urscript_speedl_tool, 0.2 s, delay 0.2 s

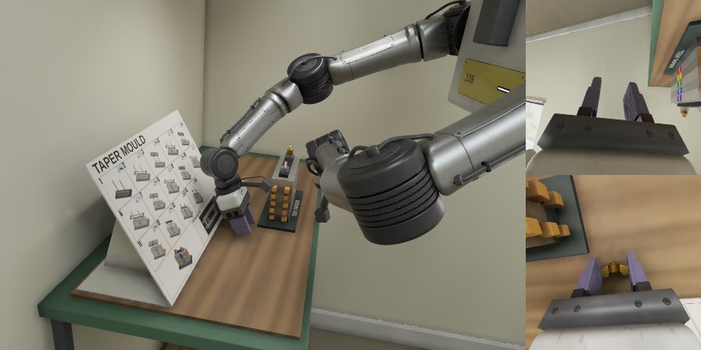R -4 513 901, 42 91 -6, -16 0 -99, 41. L 221 390 850, 40 76 50, -78 0 62, 38. Base. Camera 542, 3 38 92, 100 -8 0

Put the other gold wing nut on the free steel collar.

speedl(in_tool([0.060, -0.014, -0.124, -0.14, -0.71, -0.36]), a=5) # right
rq_move(177) # right
speedl(in_tool([0.000, 0.000, 0.000, 0.00, 0.00, 0.00]), a=5) # left
rq_move(153) # left
set_base([0.000, 0.000, 0.00])
